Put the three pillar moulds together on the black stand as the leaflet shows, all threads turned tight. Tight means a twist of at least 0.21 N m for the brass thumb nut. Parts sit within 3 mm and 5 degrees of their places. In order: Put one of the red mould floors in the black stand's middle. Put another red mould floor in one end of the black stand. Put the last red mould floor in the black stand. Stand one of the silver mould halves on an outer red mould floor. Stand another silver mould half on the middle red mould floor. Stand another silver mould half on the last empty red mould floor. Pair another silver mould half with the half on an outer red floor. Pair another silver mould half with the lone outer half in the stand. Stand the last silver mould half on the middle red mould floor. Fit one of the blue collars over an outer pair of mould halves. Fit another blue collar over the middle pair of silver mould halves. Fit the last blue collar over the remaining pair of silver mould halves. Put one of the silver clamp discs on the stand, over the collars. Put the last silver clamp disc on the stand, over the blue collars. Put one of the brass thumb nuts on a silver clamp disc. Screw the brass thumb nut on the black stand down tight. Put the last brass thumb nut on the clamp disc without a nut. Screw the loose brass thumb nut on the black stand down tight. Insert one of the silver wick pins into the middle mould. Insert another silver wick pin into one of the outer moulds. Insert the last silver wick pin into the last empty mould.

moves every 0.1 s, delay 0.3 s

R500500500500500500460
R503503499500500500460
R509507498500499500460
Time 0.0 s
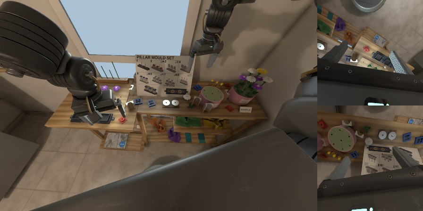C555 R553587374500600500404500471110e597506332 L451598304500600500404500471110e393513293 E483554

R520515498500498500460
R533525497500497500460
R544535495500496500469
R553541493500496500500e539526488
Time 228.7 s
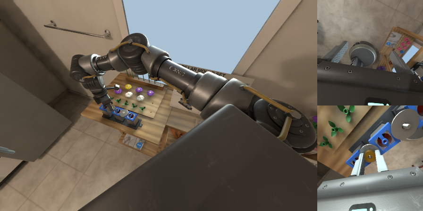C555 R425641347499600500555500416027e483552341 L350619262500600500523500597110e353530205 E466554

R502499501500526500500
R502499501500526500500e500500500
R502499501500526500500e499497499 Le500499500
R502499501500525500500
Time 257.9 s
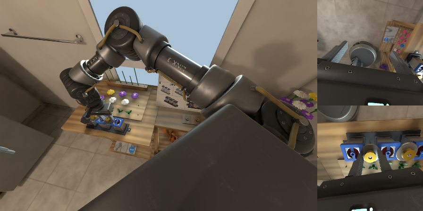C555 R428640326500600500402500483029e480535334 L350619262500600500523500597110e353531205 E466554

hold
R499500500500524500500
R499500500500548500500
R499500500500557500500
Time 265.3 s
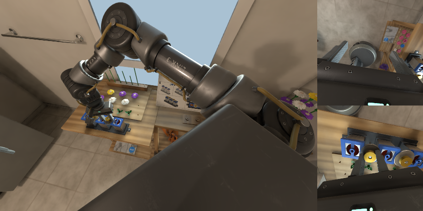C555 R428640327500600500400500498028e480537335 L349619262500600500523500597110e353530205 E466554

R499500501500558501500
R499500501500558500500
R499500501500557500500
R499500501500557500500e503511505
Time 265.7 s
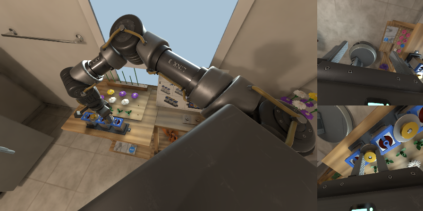C555 R428640327500600500433500574028e482543339 L350619262500600500523500597110e353530205 E466554

R499500501500558500500e501507502
R499500501500558500500e500500500
R499500501500557500500e501498501
R500500501501557500500e500501500
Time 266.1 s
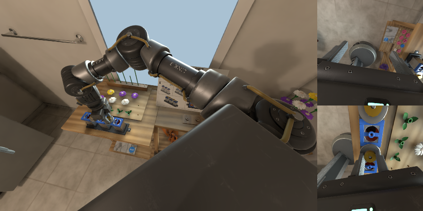C555 R428640327500600499512501599028e483548340 L349619262500600500523500597110e353530205 E466554

R500500501501558500500e500500500
R500500501500558500500e501500501
R500500501500557500500e501499501
R500500501500557500500e500500500
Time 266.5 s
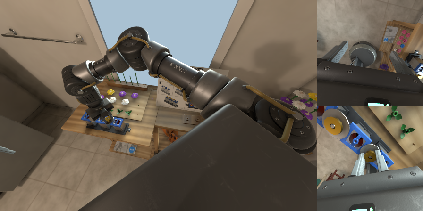C555 R428640327500600500577500564028e483548341 L349619262500600500523500597110e353531205 E466554

R500500501500557500500e500500500
R500500501500557500500e500499500
R500500501500557500500e500500500
R500500501500557500500e500501500
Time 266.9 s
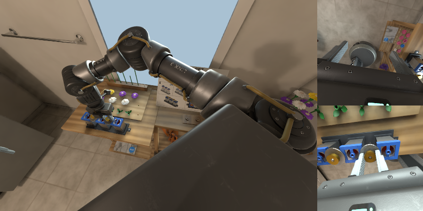C555 R428640327500600500596500473028e483548341 L349619262500600500523500597110e353531205 E466554

R499500500500557500500e499500499
R499500500500557500500e499500499
R499500500500556500500e499499499
R499500500500558500500
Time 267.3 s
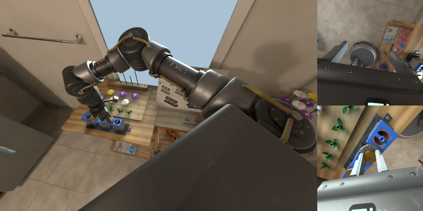C555 R428640327500600500542500409028e483548341 L349619262500600500523500597110e353531205 E466554

R499500501500554500500e501509502
R499500501499534500500
R500500500
hold
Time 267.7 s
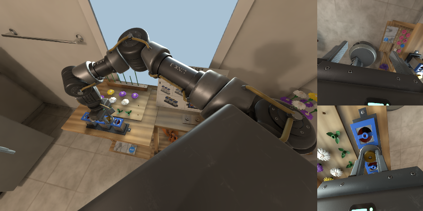C555 R428640327500600500460500408028e483551341 L349620262500600500523500597110e353531205 E466554

R500500500500500500500
hold
R500500500500500500510
hold
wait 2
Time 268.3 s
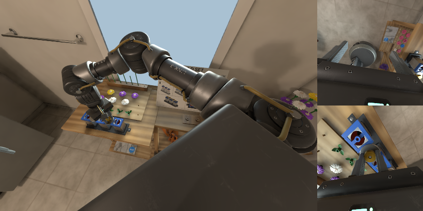C555 R428640327500600500443500418027e483551341 L349619262500600500523500597110e353531205 E466554

R500500500500496500500
R501500500500476501500
R501500500500455501500
R501499500500445500500e496484494
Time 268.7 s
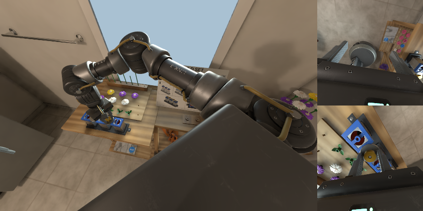C555 R428640327500600500443500418037e483551341 L350619262500600500523500597110e353531205 E466554

R500499500500443500500
R500500500500443500500
R500500500500444500500
R500499500500443500500e496483492
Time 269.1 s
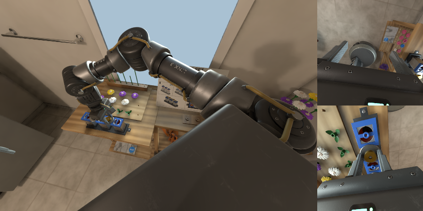C555 R428640326500600500506500400037e483545340 L349619262500600500523500597110e353531205 E466554

R500500500500443501500
R500500500500443501500e499492497
R501500500501443500500e500500500
R500500500501443500500e500501500
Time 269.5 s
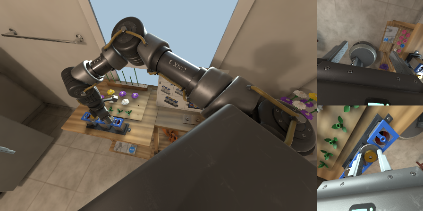C555 R428640327500600500579500439037e481539337 L350619262500600500523500597110e353531205 E466554

R500500500500443500500e500500500
R500499500500444500500e500499500
R500499500500443500500e501500501
R501500500500444500500e501500501
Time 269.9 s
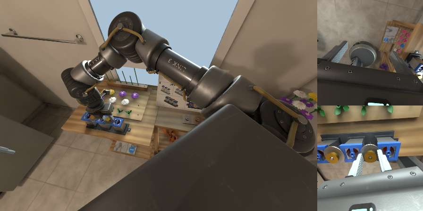C555 R428640327500600500598500520037e481539336 L350619262500600500523500597110e353530205 E466554

R501500500500444500500e500500500
R500500500500443500500e500500500
R500500500500443500500e500500500
R500500500500443500500e500500500
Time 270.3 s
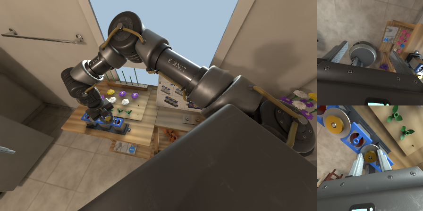C555 R428640327500600500559500581037e481539337 L350619262500600500523500597110e353531205 E466554

R500500500500444500500e500500500
R500500500500444500500e501501501
R501500500500443500500e501500501
R501500500500443500500e500499500
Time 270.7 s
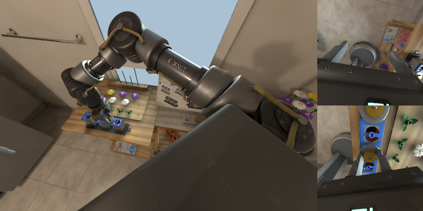C555 R428640327500600500477500597037e481539336 L350619262500600500523500597110e353531205 E466554

R500500500500443500500e500500500
R500500499500443500500
R500500500500447500477
R500499500500467500500
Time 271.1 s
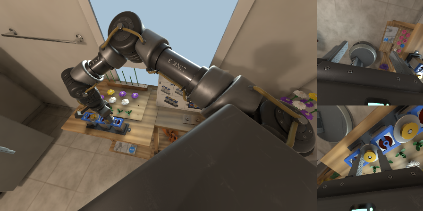C555 R428640327500600500407500537037e481539336 L350619262500600500523500597110e353531205 E466554

hold
hold
hold
hold
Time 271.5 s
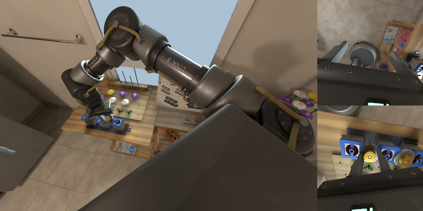C555 R428640327500600500402500478028e480536335 L350619262500600500523500597110e353531205 E466554

hold
hold
R500500500500523500500
R500500500500547500500
R500500500500557500500
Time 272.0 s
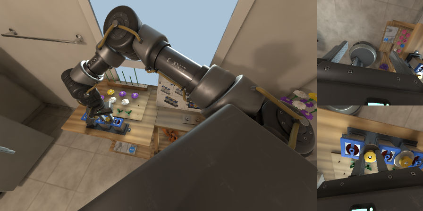C555 R428640327500600500403500477027e480536334 L350619262500600500523500597110e353531205 E466554

R500500500500558501500
R499500500500558501500
R499500500500557500500
R499500500500556501500
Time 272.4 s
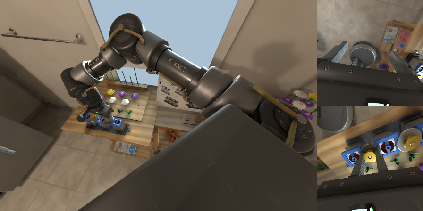C555 R428640326500600500409500542027e481540337 L350619262500600500523500597110e353531205 E466554

R499500500500557501500
R499500501500557500500e501507502
R499500501500557501500e501500501
R499500501500558501500e502499502
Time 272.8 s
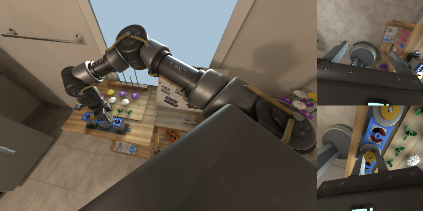C555 R428640327500600500472500596027e483547340 L349619262500600500523500597110e353531205 E466554

R500500501500557500500e501499501
R500500501500557500500e500500500
R500500501500557500500e500499500
R500500501500557500500e500498500
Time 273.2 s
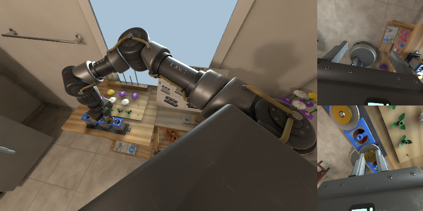C555 R428640327500600500564500577027e483548341 L349619262500600500523500597110e353530205 E466554

R500500501500557500500e500500500
R500500501500557500500e500501500
R500500501500558500500e501498501
R500500501500557500500e501499501
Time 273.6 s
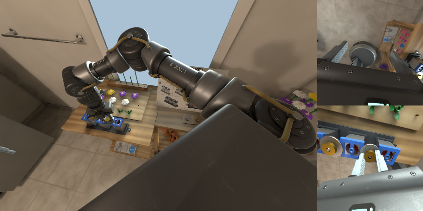C555 R428641327500600500600500503027e483549341 L350620262500600500523500597110e353531205 E466554

R500500501500557500500e500500500
R500500501500557500500e500501500
R500500501500557500500e500501500
R500500501500557500500e500499500
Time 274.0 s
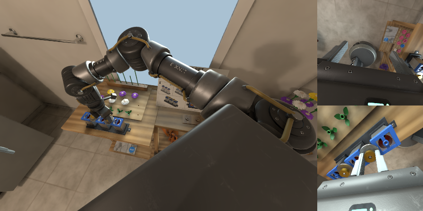C555 R428640327500600500575500434027e483548341 L350619262500600500523500597110e353530205 E466554

R500500500500558500500e501501502
R500500500500557500500e500501500
R500500500500553500500
R500500500500533500500
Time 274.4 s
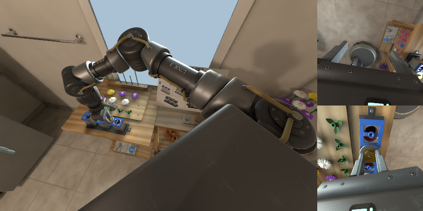C555 R428641327500600500498500400027e483549341 L350619262500600500523500597110e353531205 E466554

R500500500500512500500
hold
hold
hold
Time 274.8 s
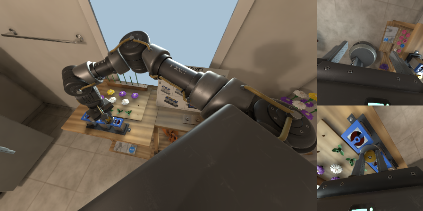C555 R428641327500600500441500420027e483551341 L350619262500600500523500597110e353530205 E466554

hold
hold
R499500500
hold
hold
R500500500
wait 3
R500500500500500500510
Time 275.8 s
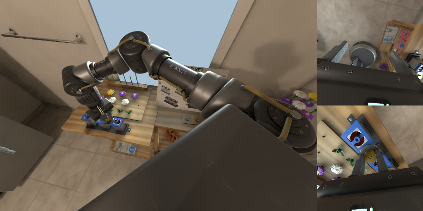C555 R428641327500600500441500420027e483551341 L349619262500600500523500597110e353531205 E466554

hold
hold
hold
R500500500500491500500
R500500500500469500500
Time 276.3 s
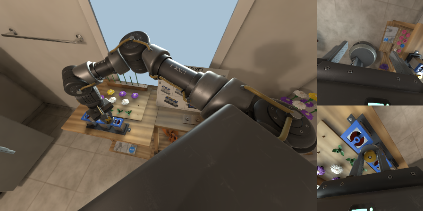C555 R428641327500600500441500420037e483551341 L350619262500600500523500597110e353531205 E466554

R500499500500451500500
R499499499500444501500e498484496
R500500499500443500500
R500499500500443500500
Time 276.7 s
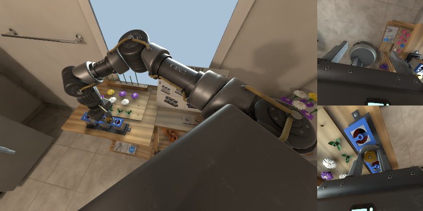C555 R428641327500600500478500402037e483549340 L350619262500600500523500597110e353531205 E466554

R500499500500443500500
R501500500500443500500e497484493
R501500500500443500500e498488495
R500500500500443500500e500496499
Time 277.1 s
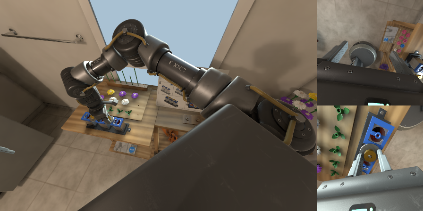C555 R428640326500600500551500414037e482543339 L350619262500600500523500597110e353530205 E466554

R500500500500443500500e500500500
R500500500500443500500e500500500
R500500500500443501500e501500501
R500500500500443501500e501500501
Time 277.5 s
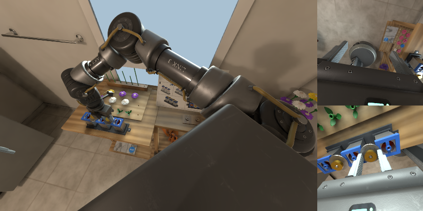C555 R428641326500600500598500483037e481539337 L350619262500600500523500597110e353531205 E466554

R501500500500443500500e500500500
R500499500500443500500e500500500
R500500500500443500500e500501500
R500500500500443500500e500500500
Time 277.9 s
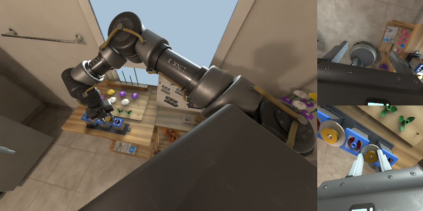C555 R428641326500600500578500563037e481539337 L350619262500600500523500597110e353531205 E466554

R500500500500443501500e500499500
R500500500500443501500e501499501
R501500500500443500500e501501501
R501500500500443500500e500500500
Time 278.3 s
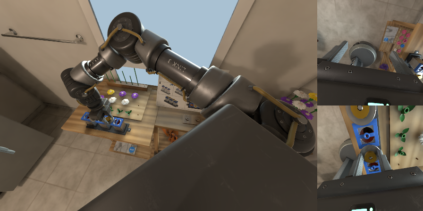C555 R428641326500600500503500600037e481539336 L350619262500600500523500597110e353531205 E466554

R500500500500443500500e500500500
R500499500500443500500e500500500
R500500500500442500500
R500500500500443501500e498491495
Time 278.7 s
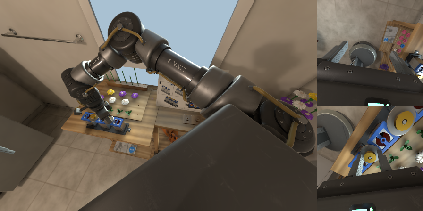C555 R428641326500600500420500560037e481539336 L350619262500600500523500597110e353531205 E466554

R501499500500451501477
R501499500500473500500
hold
hold
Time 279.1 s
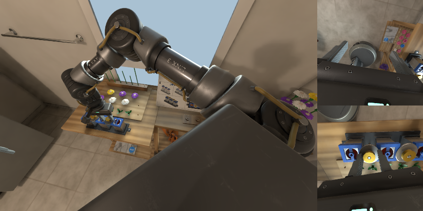C555 R428641326500600500401500490037e481537335 L350619262500600500523500597110e353530205 E466554

hold
hold
R499500500500524500500
R499500500500547500500
R499500500500556500500
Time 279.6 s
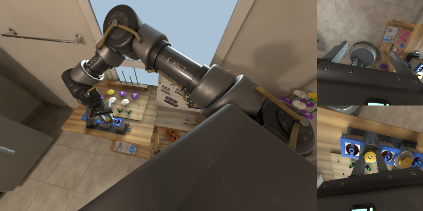C555 R428640327500600500403500475027e480535334 L349619262500600500523500597110e353530205 E466554

R499500499500556500500
R498500499500557500500
R498500500500557500500
R498500500500557500500
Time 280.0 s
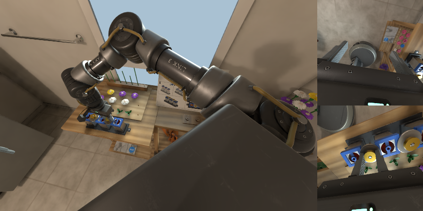C555 R428640326500600500412500548027e482541338 L349619262500600500523500597110e353530205 E466554

R498500500500557500500
R498500500500557501500e502508503
R498500500500557501500
R498500500500558501500e500502500
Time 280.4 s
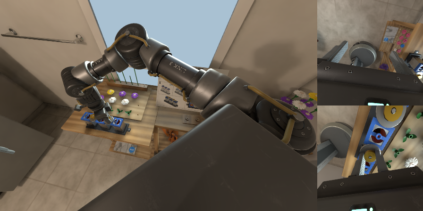C555 R428640327500600500476500597027e483548340 L349619262500600500523500597110e353530205 E466554

R498500500500558501500e500499500
R498500500500556501500e501500501
R498500500500556500500e500499500
R498500500500557500500e499499499
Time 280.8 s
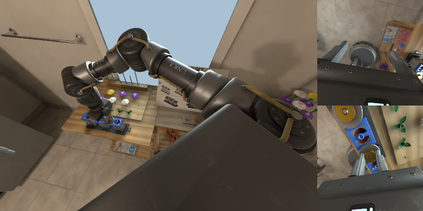C555 R428641326500600500557500582027e483549340 L349619262500600500523500597110e352531205 E466554

R498500500500558500500e499499499
R498500500500557500500e500498500
R499500500500557500500e500502500
R499500500500557500500e500501500
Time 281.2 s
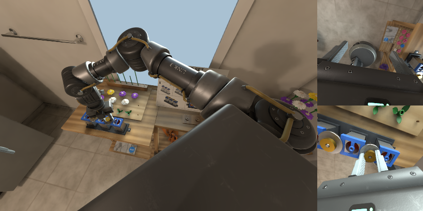C555 R428641326500600500597500524027e483549340 L349619262500600500523500597110e352531205 E466554

R499500500500557500500e500501500
R499500500500557500500e500500500
R499500500500555500500e500500500
R499500500500544500500e500499500
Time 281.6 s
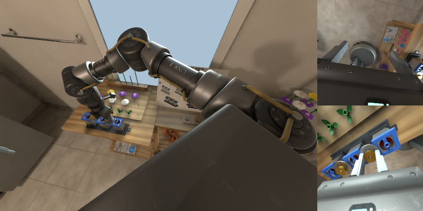C555 R428641326500600500577500436027e483549340 L349619262500600500523500597110e353530205 E466554

R499500500500534500500
R499500500500529500500e499502499
R499500500500528500500e499499499
R499500500500528500500
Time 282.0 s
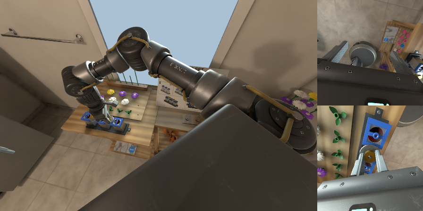C555 R428641326500600500521500402027e483549340 L349619262500600500523500597110e353530205 E466554

R499500500500527500500
R499500500500521500500
R500500500500494500500
hold
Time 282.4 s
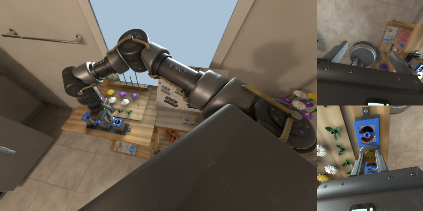C555 R428641327500600500487500401027e483549340 L349620262500600500523500597110e353531205 E466554

hold
hold
hold
R500500500500513500500e498494497
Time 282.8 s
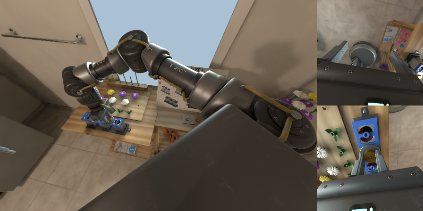C555 R428641327500600500487500401027e483550340 L350620262500600500523500597110e353531205 E466554

R500500500500527500500
R500500500500534500500
R500500500500532500500
R500500500500521500500
hold
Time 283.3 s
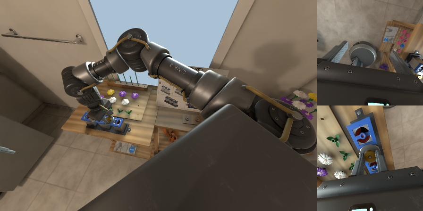C555 R428641327500600500459500409029e483550340 L350620262500600500523500597110e353531205 E466554

R501500499500503500500
hold
hold
R500500499499501500510
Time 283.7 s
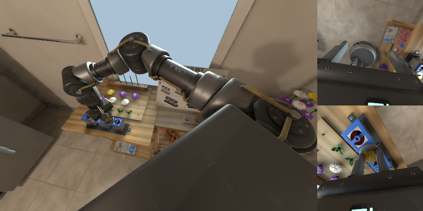C555 R428641327500600500443500418029e483551341 L350619262500600500523500597110e353531205 E466554

R500500499499501500509
hold
R500500500500500500500
hold
hold
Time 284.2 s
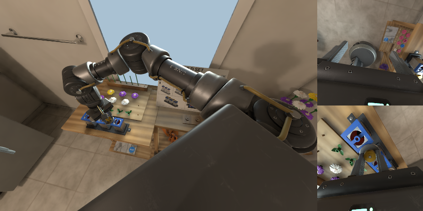C555 R428641327500600500442500418037e483552341 L349619262500600500523500597110e353531205 E466554

hold
R501490500e501489500
R502479501e503477501
R507470506e509469505
R516468512e517472512
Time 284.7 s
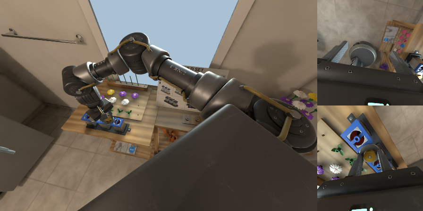C555 R428639326500600500442500418038e483550341 L350619262500600500523500597110e353531205 E466554

R530479523500499500500e531481524
R543492535e542490532
R552499543499499500500e550495535
R555500545499499500500e553496532
